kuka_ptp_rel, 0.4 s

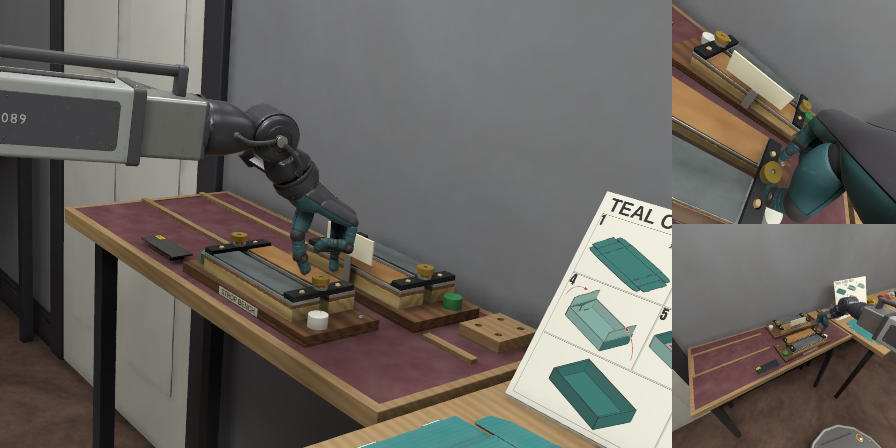R joints -4 85 63 3 -49 -6, 694 68 96, -2 -1 -100, 99 15 -2, 15, tips 15 24 122, 15 72 123, 6 36 87, -9 31 78, -19 32 70. Torso joints 665. Base. Camera 200 -1090 527, 39 88 -28, 92 -38 9

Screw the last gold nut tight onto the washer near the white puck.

PTP_REL {A1 3.97, A2 -0.73, A3 22.6, A4 17.59, A5 -6.94, A6 -32.12}
GRIP(15.6)
